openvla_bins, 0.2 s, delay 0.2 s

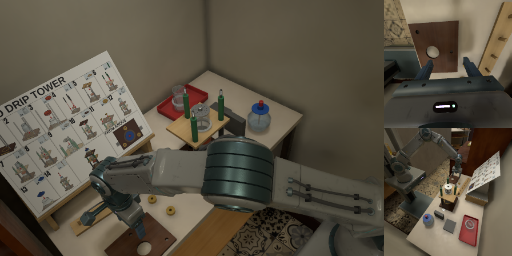R -168 267 850, 8 71 70, -75 -42 51, 76. Camera 844, -7 -71 -70

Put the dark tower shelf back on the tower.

128 128 128 128 128 128 176
